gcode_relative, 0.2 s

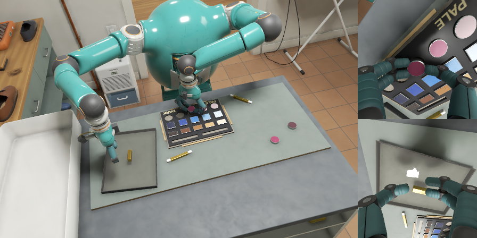R 554 -383 86, 0 0 -100, -99 -16 0, 27, tips 0 -23 129, 12 21 130, -12 22 130. L 388 -62 28, 0 0 -100, 70 71 0, 24, tips 0 20 129, 12 -21 130, -12 -20 130. Base. Camera 1187 -213 877, -67 8 -74, 22 97 -10

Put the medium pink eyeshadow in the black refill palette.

T2 G91 G1 X0.4 Y0.0 Z-4.7 A0.0 B0.0 C0.0 S8.9
